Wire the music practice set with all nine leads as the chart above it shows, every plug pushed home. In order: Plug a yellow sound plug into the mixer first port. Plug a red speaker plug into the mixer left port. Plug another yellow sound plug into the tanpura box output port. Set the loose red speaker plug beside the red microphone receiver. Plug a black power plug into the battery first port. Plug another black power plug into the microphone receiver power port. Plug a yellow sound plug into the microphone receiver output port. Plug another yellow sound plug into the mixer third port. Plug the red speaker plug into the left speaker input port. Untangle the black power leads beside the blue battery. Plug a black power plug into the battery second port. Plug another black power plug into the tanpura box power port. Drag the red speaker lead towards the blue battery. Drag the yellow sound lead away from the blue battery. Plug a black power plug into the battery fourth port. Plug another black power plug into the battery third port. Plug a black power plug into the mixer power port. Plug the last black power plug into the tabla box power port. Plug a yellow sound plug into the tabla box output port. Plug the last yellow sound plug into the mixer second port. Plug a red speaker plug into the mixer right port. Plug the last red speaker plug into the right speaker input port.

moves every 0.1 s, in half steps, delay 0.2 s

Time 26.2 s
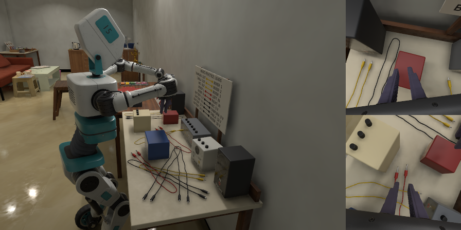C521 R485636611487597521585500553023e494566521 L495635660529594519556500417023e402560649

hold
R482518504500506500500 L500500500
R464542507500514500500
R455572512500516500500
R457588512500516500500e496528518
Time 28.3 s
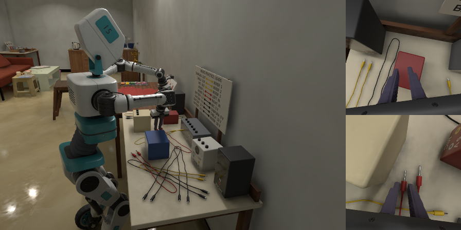C521 R475671612488597523588500547023e493583526 L496635660528594519556500417023e402560649

R500500500500500500497
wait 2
R500500500500500500496
hold
R500500500500500500497
hold
R500500500500500500497
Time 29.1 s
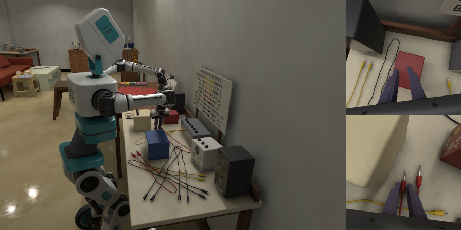C521 R475671612488597523588500547019e493583526 L496635660528594519556500417023e402560649

hold
hold
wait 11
R500504500
R500510500
R500512500
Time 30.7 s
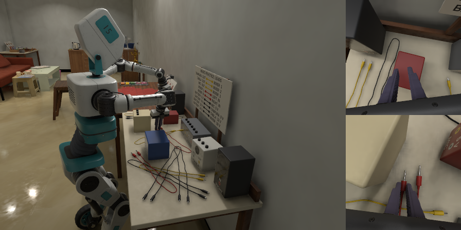C521 R475671612488597523588500547014e493583526 L496635660528594519556500417023e402560649

R500514500e498498502
Re498500502
hold
R500504500
R500502500
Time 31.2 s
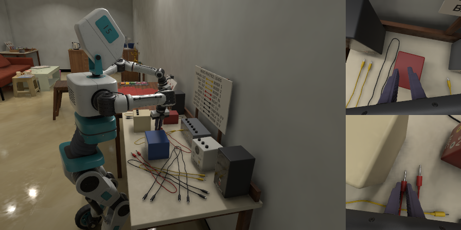C521 R475672612488597523588500547015e493583526 L496635660528594519556500417023e402560649

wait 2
R500500500500500500493
R500498500500500500493
R500478496500502500493
R503454490500508500500
R513434467500526500500
R523424442500544500500e521430440 L500502496
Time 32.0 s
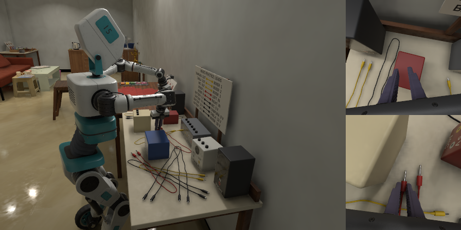C521 R475671612488597523589500546014e493582525 L496635660528594519556500417023e402560649

R531426423500558502500e519424422 L504510478
R534432413498566502500 L508522453498500502500
R536438406498570502500 L515536422498500504500
R537442402498574502500 L521548398496500504500
R537444400498574502500e493450416 L522554384496500504500e552512455
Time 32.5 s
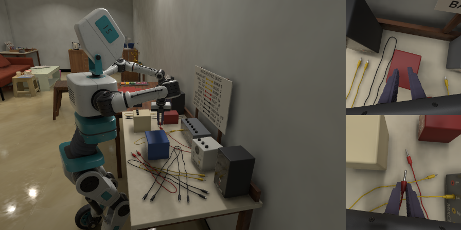C521 R481652596499596527600499505013e498565507 L496638655528594519556500417023e404561647

R536446402498572500500 L522554384496500504500e558514447
R534448407496570500500 L520552386496500504500e555522445
R533454415496564502500 L519550396496500504500e547524446
R524468436498546502500 L515536420e534522459
R512480459498528500500 L510522451498500502500e522516472
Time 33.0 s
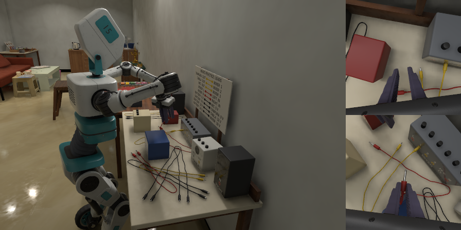C521 R492635567517596521577500436013e495551480 L502653621523596516556500417023e420566632

R506488481498514498500 L504512478
L501504494
hold
hold
hold
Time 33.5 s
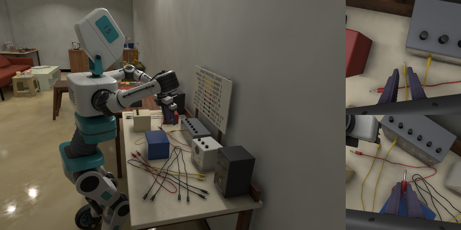C521 R495631560520597516563500423013e494550476 L504658612521597515556500417023e423569628

L500518498500502500500
L500540498500504500500
L498554498500504500500
L500554498500504500500
L500546498
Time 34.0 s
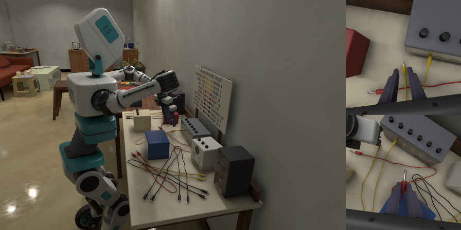C521 R495631560520597516563500423013e494550476 L504662611521597514555500417023e424571628

L500532500
L500516500
hold
hold
L500500500500500500477
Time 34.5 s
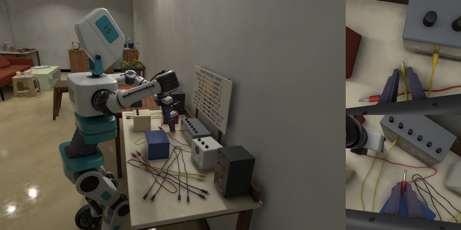C521 R495631560520597516563500423013e494550476 L504672611522597514554500416023e425578627

hold
hold
hold
L500496500
L500474500e498478500
L500448500
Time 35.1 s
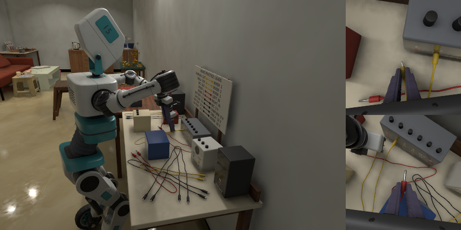C521 R495631560520597516563500423013e494550476 L504672611522597514554500416011e425578627

L496430498
L486424497500500500500
L456426498e464434529
L423432495500500500500
L403434493502500500500
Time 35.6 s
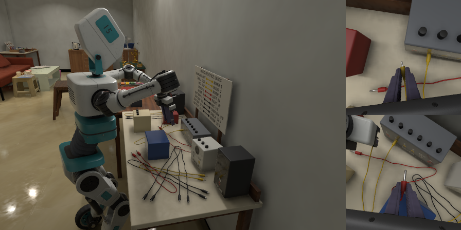C521 R495631560520597516564500423013e494549476 L502656611522596514554500416011e422568629

R500500504500502500500 L393436493502500500500
R502508520500506500500 L389438492e423434539
R504518542500512500500 L389438492500500500500e420440531
R506530572500520500500 L389438494e416448528
R509538596500528500500 L389438494e412456526
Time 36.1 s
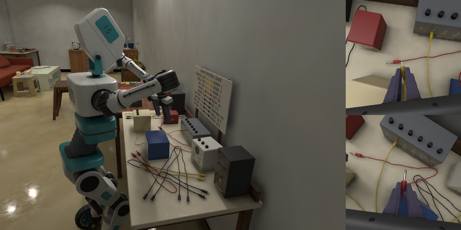C521 R495632563521597516561500421013e494549479 L474638609525596515553500415011e404548641

R510542610500532500500 L389438492500500502500e410462522
R512546611502532500500 L391440492e405468518
R514554609504530498500 L395442493500498500500e405476514
R515562601504528498500 L403446493
R517576575502520498500 L427460494500500502500
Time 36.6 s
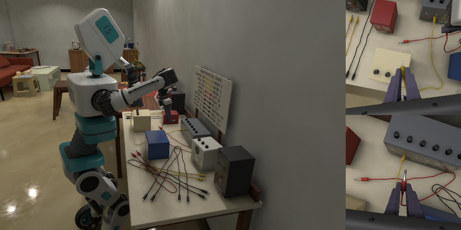C521 R498643590523597508537499407013e494553510 L444621607526595516553499415011e379536648

R522584546502512498500 L453476496
R530570523 L480488498500500502500
R529548509
R520524502502500500500
R508508499
